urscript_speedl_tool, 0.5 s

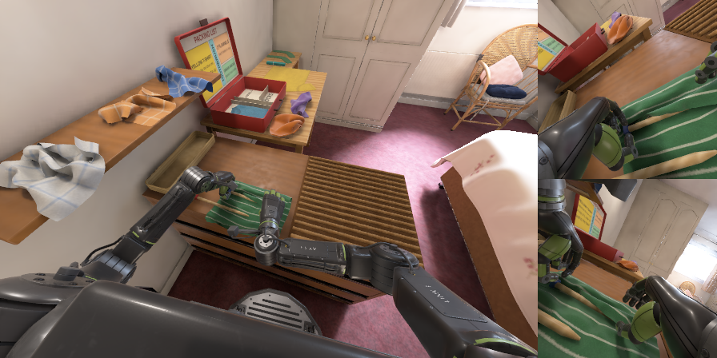R -11 582 368, -9 79 61, 25 -57 78, 35, tips 14 21 124, 22 72 125, 4 72 125, -13 73 122, -28 75 110. L -157 596 428, 7 100 -2, -24 0 -97, 7, tips 18 -31 106, 18 -63 107, 6 -43 73, -10 -40 65, -22 -39 59. Base. Head 12 50. Camera 1314, 0 77 64, 100 0 0

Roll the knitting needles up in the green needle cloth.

speedl(in_tool([0.000, 0.000, 0.000, 0.00, 0.00, 0.00]), a=5) # right
rq_move(161) # right
set_thumb([0.000, 0.000, 0.000]) # right
set_index([0.000, 0.000, 0.000]) # right
set_middle([0.000, 0.000, 0.000]) # right
set_ring([0.000, 0.000, 0.000]) # right
set_little([0.000, 0.000, 0.000]) # right
speedl(in_tool([0.031, -0.018, 0.000, 0.01, 0.00, -0.02]), a=5) # left
rq_move(233) # left
set_thumb([-0.001, 0.002, 0.000]) # left
set_index([0.000, 0.000, 0.000]) # left
set_middle([0.000, 0.000, 0.000]) # left
set_ring([0.000, 0.000, 0.002]) # left
set_little([0.000, 0.000, 0.000]) # left
set_base([0.000, 0.000, 0.000])
set_head([0.00, 0.00])
